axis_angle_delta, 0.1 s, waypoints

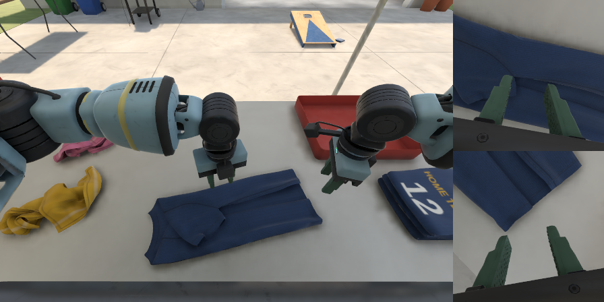R 424 -252 138, 1 0 -100, 96 -28 1, 44. L 436 15 113, -1 1 -100, 31 -95 -1, 40. Base. Head 0 50. Camera 190 0 529, 64 0 -77, 0 -100 0

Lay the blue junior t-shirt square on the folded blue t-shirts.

right position: -1.3 -0.4 -0.3; rotation: 0.02 0.00 -1.00 11.8; gripper: 4.1
left position: 1.6 -3.1 0.0; rotation: -0.06 -0.01 1.00 3.1
base: 0.0 0.0 0.0
head: -0.4 -0.1
